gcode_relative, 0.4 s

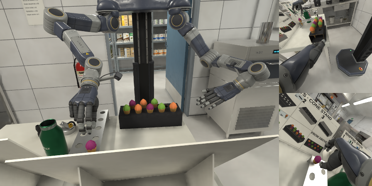R 656 -238 145, 39 -2 -92, 92 -5 39, 47, tips 15 16 124, 24 78 125, 6 78 126, -10 40 66, -21 40 59. L 384 320 57, -44 -14 -89, -25 97 -3, 28, tips 55 -104 74, 26 -141 101, 5 -154 102, -17 -145 97, -40 -123 85. Base. Camera 1067 -94 434, -91 4 -40, 7 100 -4

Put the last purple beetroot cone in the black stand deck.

T1 G91 G1 X3.3 Y-1.0 Z-5.2 A0.0 B0.0 C0.0 S47.3
T2 G91 G1 X-0.1 Y0.3 Z-0.1
